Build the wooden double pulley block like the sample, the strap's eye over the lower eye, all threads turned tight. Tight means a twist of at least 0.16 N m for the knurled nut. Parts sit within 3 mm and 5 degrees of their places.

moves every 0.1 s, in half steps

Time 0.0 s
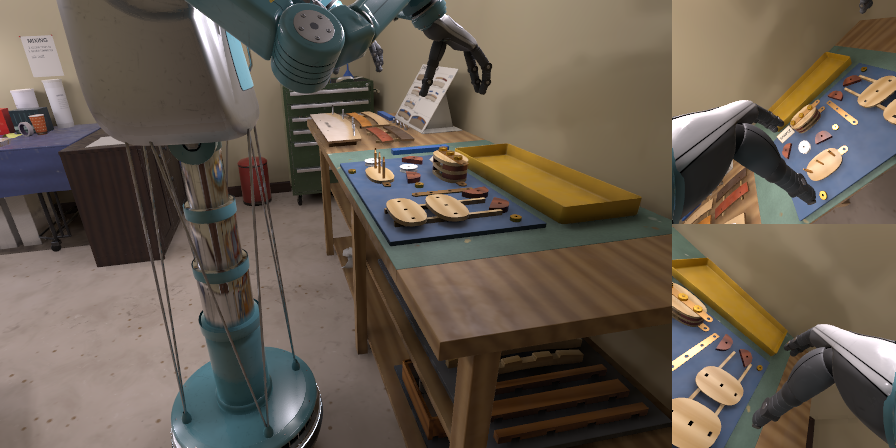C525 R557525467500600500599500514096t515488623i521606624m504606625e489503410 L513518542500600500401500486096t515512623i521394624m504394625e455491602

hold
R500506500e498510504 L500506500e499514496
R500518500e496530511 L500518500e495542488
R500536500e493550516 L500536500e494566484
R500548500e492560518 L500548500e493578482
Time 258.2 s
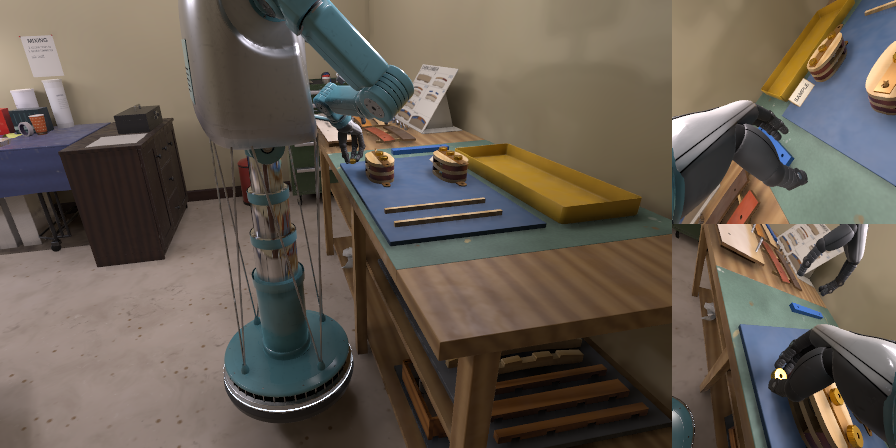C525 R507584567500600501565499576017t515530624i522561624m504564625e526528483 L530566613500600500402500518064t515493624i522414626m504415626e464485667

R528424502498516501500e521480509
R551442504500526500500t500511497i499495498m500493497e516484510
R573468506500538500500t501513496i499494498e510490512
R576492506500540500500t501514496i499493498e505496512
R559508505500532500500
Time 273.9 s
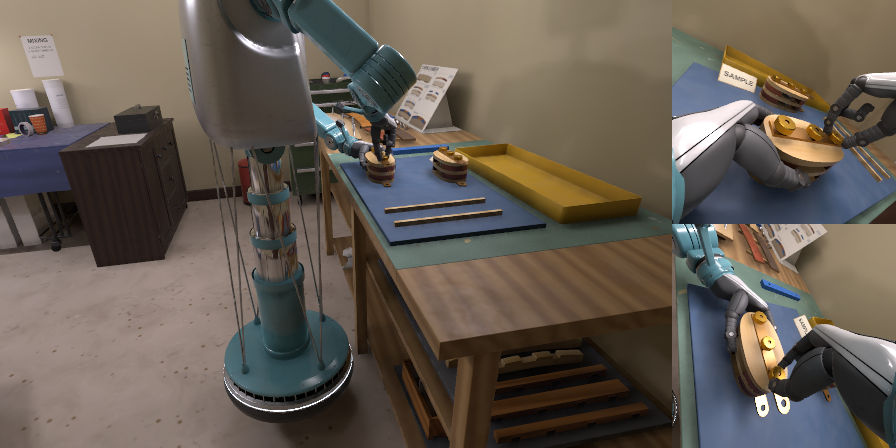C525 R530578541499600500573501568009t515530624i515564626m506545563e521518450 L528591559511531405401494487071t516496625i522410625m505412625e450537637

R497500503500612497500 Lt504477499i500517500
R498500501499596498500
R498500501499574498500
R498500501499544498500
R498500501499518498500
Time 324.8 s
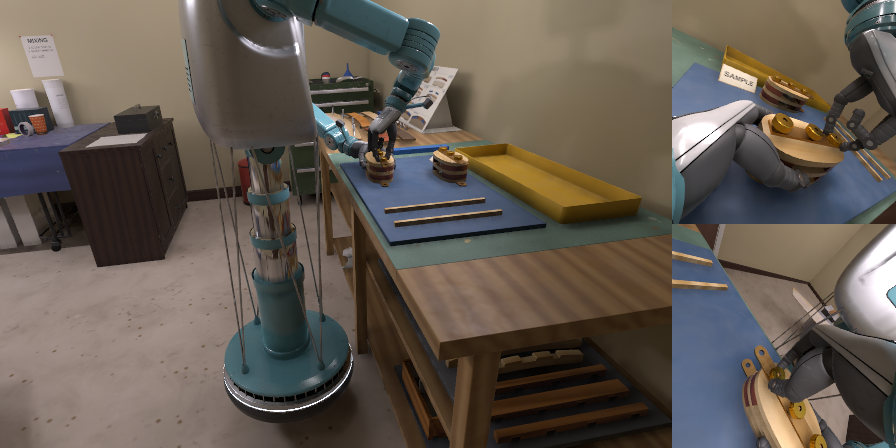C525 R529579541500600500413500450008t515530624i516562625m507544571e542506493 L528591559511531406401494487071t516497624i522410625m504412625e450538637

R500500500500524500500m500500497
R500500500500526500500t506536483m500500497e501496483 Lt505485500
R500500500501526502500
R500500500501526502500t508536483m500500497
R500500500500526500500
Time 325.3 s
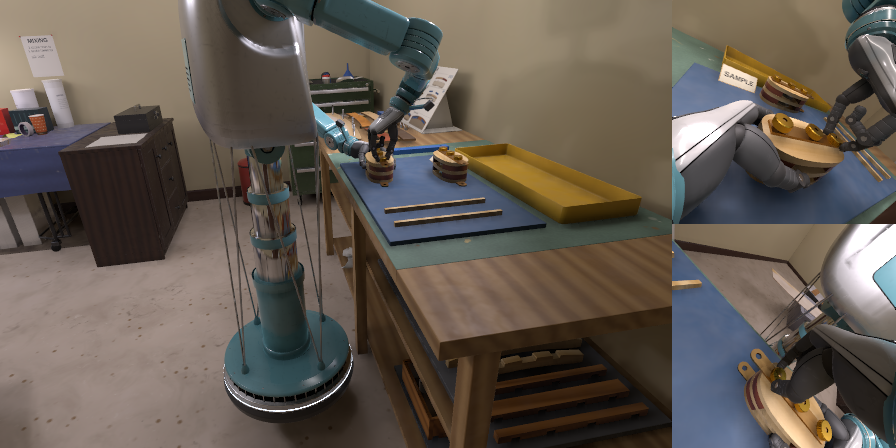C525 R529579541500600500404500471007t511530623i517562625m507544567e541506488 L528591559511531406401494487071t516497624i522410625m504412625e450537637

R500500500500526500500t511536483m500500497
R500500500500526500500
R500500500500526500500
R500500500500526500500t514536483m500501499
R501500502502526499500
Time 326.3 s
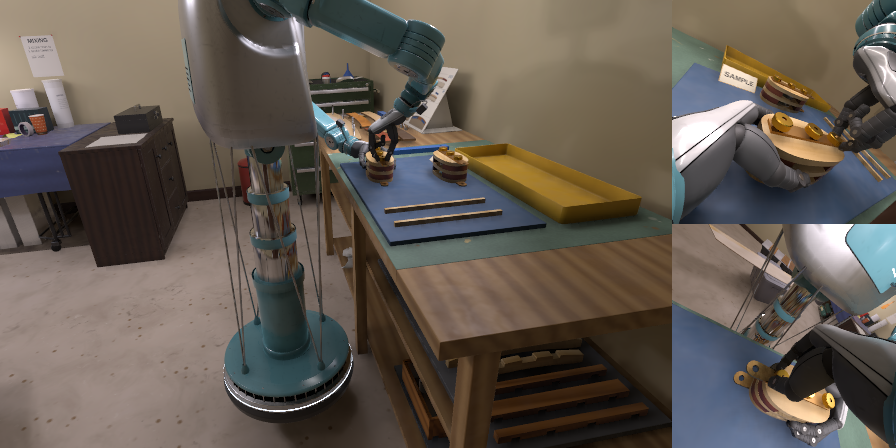C525 R529579540500600499402500517004t518532623i517558624m507545563e540507476 L528591559510531406401494487071t517497624i522409625m504412625e451537637

R501500507502526499500t507534483i506470484
R502500506502526499500
R502500506503524500500 Lt502485500i500512500
hold
R504502507500506500500i506472485
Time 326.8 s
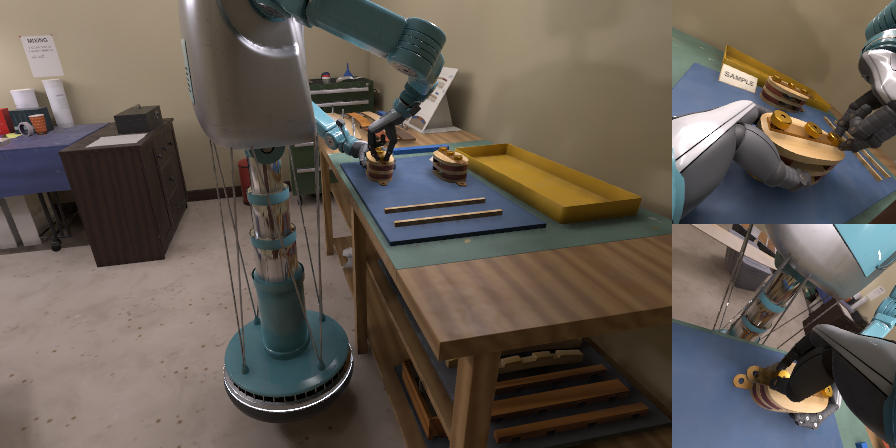C525 R528579540500600500406500535004t515532623i516558624m507545563e539506471 L528591559510531405401493487071t518496624i522409625m504412625e451537637

Lt501487500
hold
Rt507522492i503482492
Rt501504499i500497499
Rt500499500i500501500 Lt500487500
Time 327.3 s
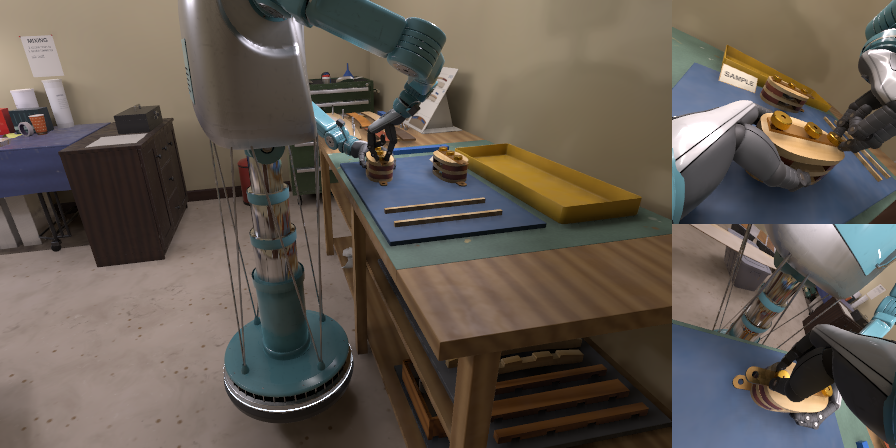C525 R528579540500600499407500536006t515530624i516559624m507545563e539506471 L528591559510531406401493487071t517496624i522409625m504412625e451537637

Rt500499500i500501500
Rt500499500i500501500 Lt500488500
Rt500498500i500502500
Rt500493500i499507500m500499503 Lm498502500
Ri498509500m500498507
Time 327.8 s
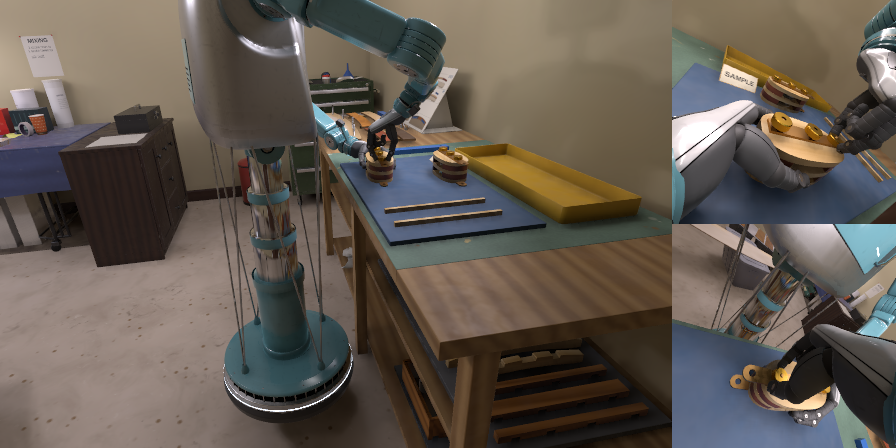C525 R529579541500600500407500536014t515525624i516566624m507544564e539507471 L528591559511531406401494487071t515497624i522410625m504412625e450537637

R503500500i498509500m500498507
Rt500500501i499506501m500499507 Li500510500
Ri500500501m499500505
Ri500497501 Lt503488501i500510501
Rt500501500 Lt503489501
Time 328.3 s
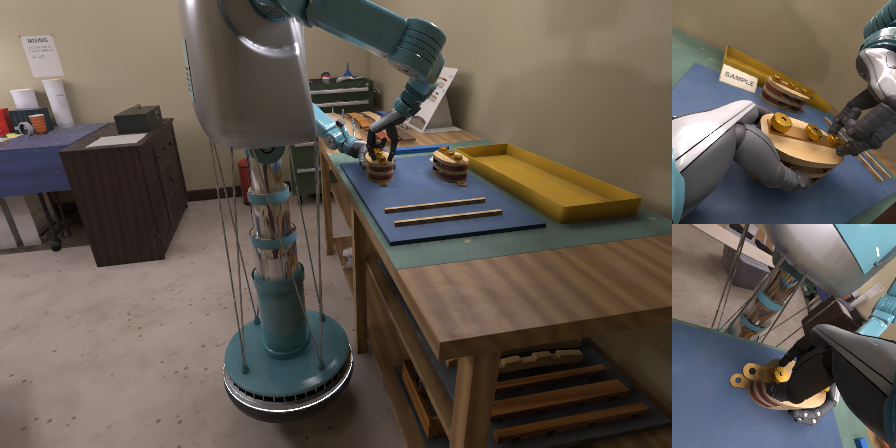C525 R529579541500600500407500536018t515524625i515571626m506543573e539507471 L528591559511531406401494487072t515497624i522410625m504412625e450537637

Ri500498500m500501501 Lt504488500m498501500
Lt504483500i500512500m498503500
Lt504475499i499517500m498505500
Lt504476499
Lm498505500
R500502497 Lt504478499
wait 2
Lt504479499
R500498500 Lm498504500
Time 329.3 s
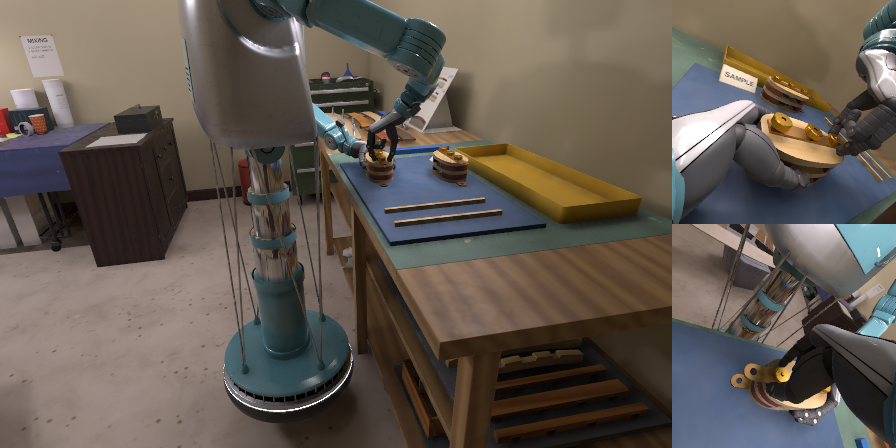C525 R529579541500600500407500536017t515524625i515570626m506544574e539507471 L528591559511531406401494487071t515497624i522410626m504412625e450537637

R501482502500482500500 Li500516500
R501464504500456500500
R500466513500428500500
R498482523500408500500
R499496530500398500500e511490614 Lt504480500i500515500
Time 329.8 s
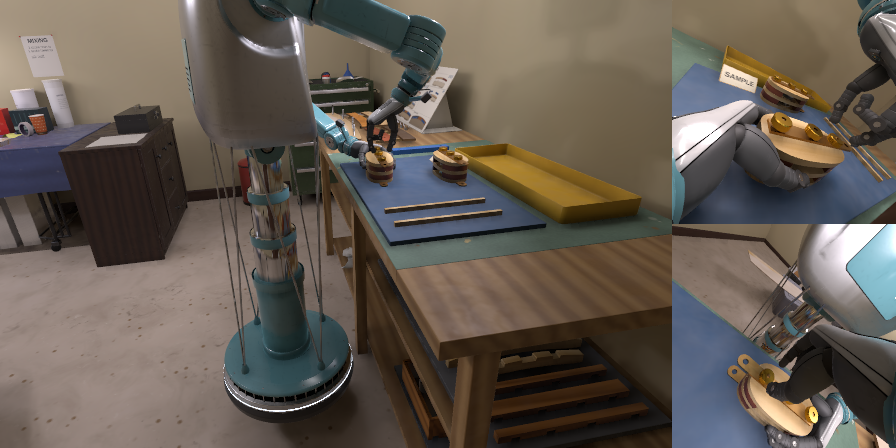C525 R529573543500600501401500489017t515524625i515570626m506544574e542505484 L528591559511531406401494487071t515497624i522410626m504412625e450537637

R499500533500394500500e504486615
R499500533499394498500e493488609
R498502531499394498500e487488598 Lt504478499i499517500
R498504531500398500500e485486584 Lt504476499m498505500
R496508529500404500500e483488570 Lt505475498i499518499
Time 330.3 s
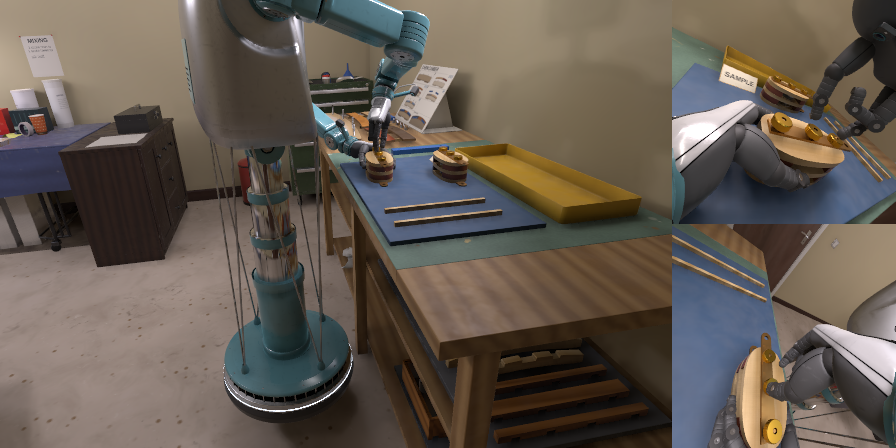C525 R528574552500600500453500412017t515524625i515570626m506544574e540501511 L528591559511531406401494487071t515497625i522410626m504412625e450537637

R498516523500430500500
R499524511500462500500
R500522503500486500500 Lt504478499i500516500
Lt504480499i500515500m498504500
Lt504482499i500514500m498503500
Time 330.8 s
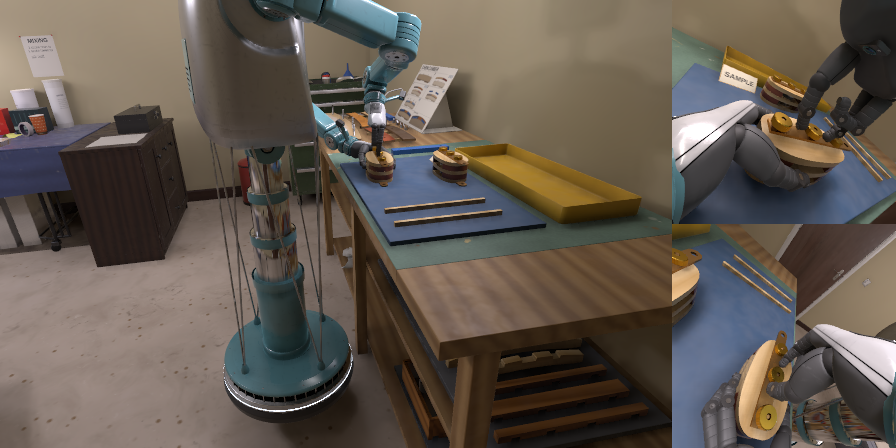C525 R528578555500600500486500401017t515524625i515570626m506544574e537502518 L528591559511531406401494487071t516497624i522410625m505412625e450537637

Lt504483500i500513500
Rt500502500i500497500 Lt504484500
Rt500505500i500494500 Lm498502500
Rt500505500i500494500
Rt500505500i500494500
Rt500502499i500497499
Rt501505498i501494498m500500499
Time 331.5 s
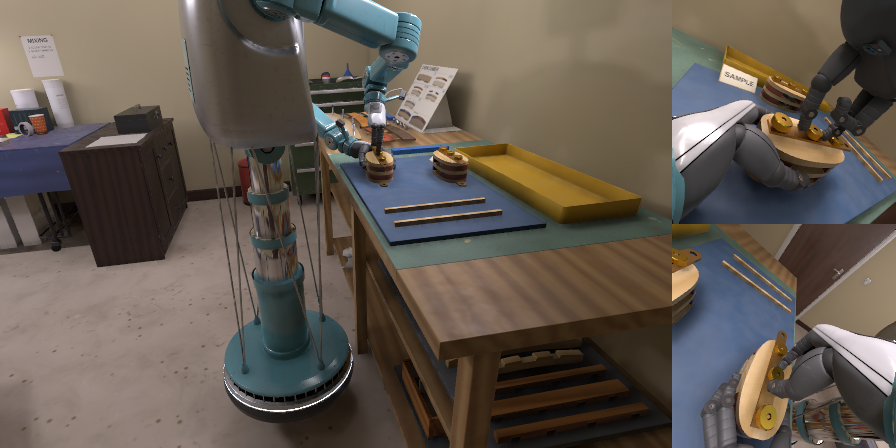C525 R528578555500600500486500401011t515528625i515565626m506544574e537502518 L528591559511531406401494487071t516497624i522410625m505412625e450537637

Rt501509497i502491497m500500497
Rt501512497i502489497
Ri501490497m500500497
R501500502500520500500m500500497
R501500502500546500500m500500497
R504500502500576500500m500500497
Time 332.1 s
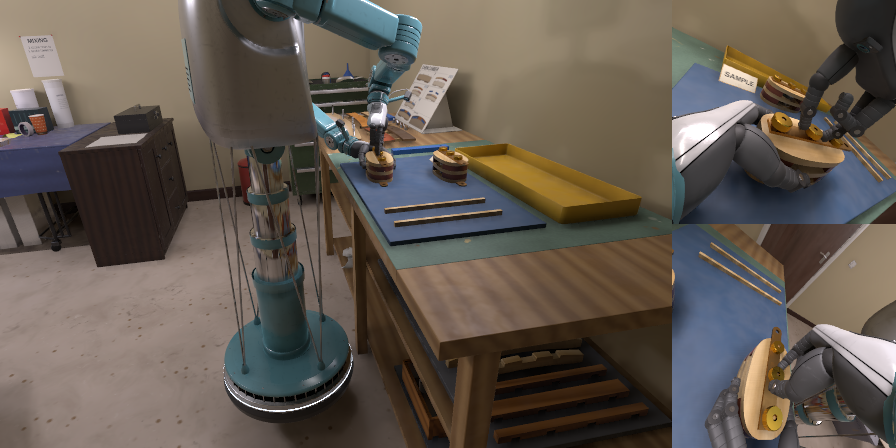C525 R528578555500600500464500407010t514529624i515563625m506544569e537503517 L528591559511531406401494487071t516497624i522410625m505412625e450537637

R504500502500598500500
R503500500500608500500t503510498m500500497e513514447
R503500500502612499500
R503500497500612500500m500500497
R503500497500612500500e507514407
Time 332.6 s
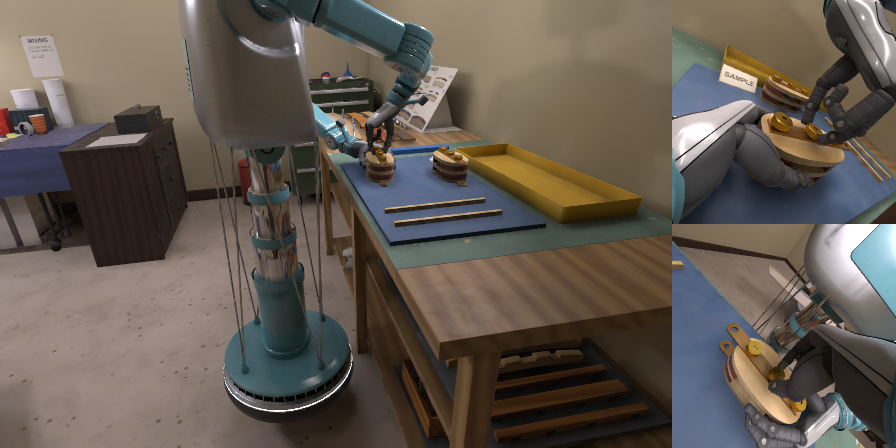C525 R528578555500600500402500480010t514529624i515564625m506544565e540507501 L528591559511531406401494487071t517497624i522410625m504412625e450538637

R503502497500612500500
R502502496500612500500m500501498
R502502496502614499500e490504390
R500502494502614499500 Lt502483500m498503500
R500502494502608499500
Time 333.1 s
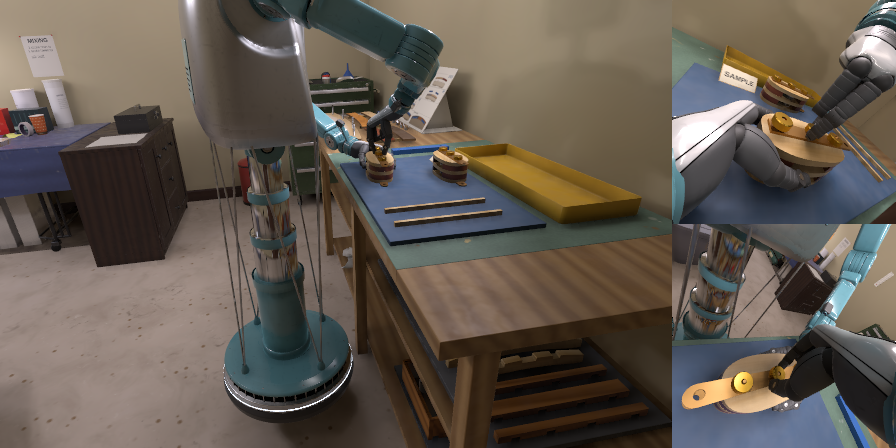C525 R528578555501600499426501567010t514530624i515565625m506545562e539509475 L528591559511531406401494487071t517497624i522410625m505412625e450537637

R499502496501604502500e466516421
R495502497501602502500e441550432
R495502497502602499500e415582444
R497502497500604497500e408590466
R499500498500608497500 Lt504481499i499514500
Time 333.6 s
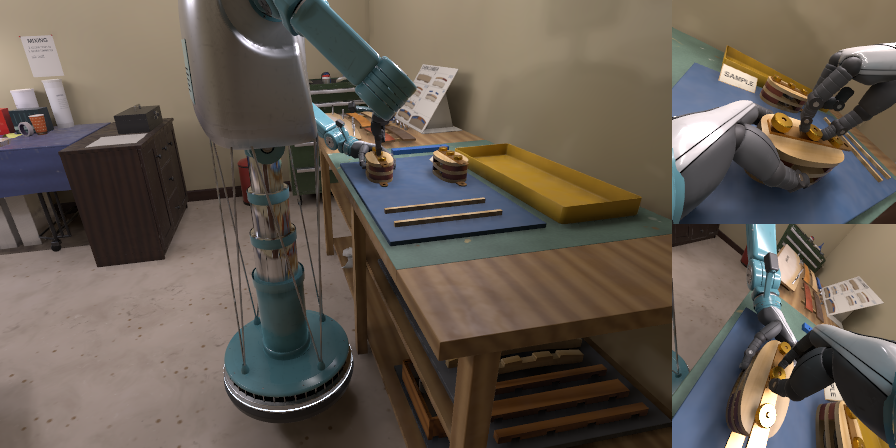C525 R528578555500600499510501599009t515530624i515565625m506545562e523523459 L528591559511531406401494487071t516497624i522410625m505412625e450538637

R499500498502612499500 Lm498504500
R499500498502614499500
R497500500499614498500 Lt504482500i500514500m498503500
R498500501499614498500 Lt504484500i500512500
R501500502499606498500 Lt504485500m498502500
